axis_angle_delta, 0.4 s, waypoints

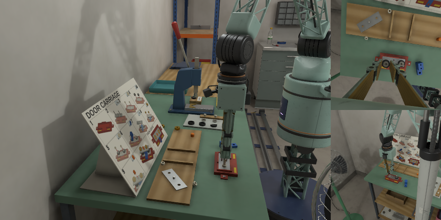R 461 652 888, 0 0 -100, 0 -100 0, 31. Base. Camera 505 1465 1338, 19 -91 -36, -98 -20 -1

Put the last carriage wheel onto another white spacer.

position: 0.0 -0.2 -0.8; rotation: 0.97 -0.05 -0.24 1.7; gripper: 2.2
base: 0.0 0.0 0.0
